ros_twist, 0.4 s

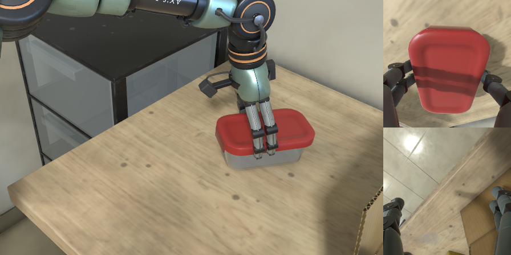R 621 17 150, 0 0 -100, 0 100 0, 126, tips 0 -75 146, 12 74 147, -12 74 147. L 556 584 66, 20 3 -98, -16 99 0, 93, tips 0 57 145, 12 -53 147, -12 -53 147. Camera 382 -16 548, 8 78 -62, 100 -6 5

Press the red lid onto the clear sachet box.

right_twist: {linear: {x: 0.002, y: 0.001, z: 0.000}, angular: {x: 0.00, y: 0.00, z: 0.00}}
right_gripper: {position: 0.126}
right_thumb: {thumb_x: 0.000, thumb_y: 0.000, thumb_z: 0.000}
right_index: {index_x: 0.000, index_y: 0.000, index_z: 0.000}
right_middle: {middle_x: 0.000, middle_y: 0.000, middle_z: 0.000}
left_twist: {linear: {x: 0.002, y: 0.001, z: 0.008}, angular: {x: 0.00, y: 0.00, z: 0.00}}
left_gripper: {position: 0.107}
left_thumb: {thumb_x: 0.000, thumb_y: 0.024, thumb_z: -0.001}
left_index: {index_x: 0.000, index_y: -0.024, index_z: -0.002}
left_middle: {middle_x: 0.000, middle_y: -0.028, middle_z: -0.001}
